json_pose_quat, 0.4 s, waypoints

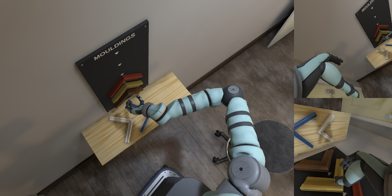R 536 -236 240, 76 -46 -46, 30 87 -39, 32, tips 13 17 104, 17 62 105, 3 61 105. L 283 194 638, 0 0 -100, -100 0 0, 81, tips 13 10 103, 18 -89 104, 3 -89 105. Base. Camera 267 -30 1235, 22 -24 -95, -75 -66 0
{"right": {"position": [0.536, -0.236, 0.240], "rotation": [0.457, 0.040, 0.853, -0.250], "gripper": 0.032, "thumb": [0.013, 0.017, 0.104], "index": [0.017, 0.062, 0.105], "middle": [0.003, 0.061, 0.105]}, "left": {"position": [0.283, 0.194, 0.638], "rotation": [0.001, 0.707, -0.707, 0.000], "gripper": 0.081, "thumb": [0.013, 0.010, 0.103], "index": [0.018, -0.089, 0.104], "middle": [0.003, -0.089, 0.105]}, "base": [0.000, 0.000, 0.000]}

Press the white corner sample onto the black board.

{"right": {"position": [0.525, -0.203, 0.176], "rotation": [0.320, 0.199, 0.909, -0.175], "gripper": 0.031, "index": [0.018, 0.062, 0.105]}, "left": {"position": [0.283, 0.193, 0.638], "rotation": [0.002, 0.707, -0.707, 0.000]}}
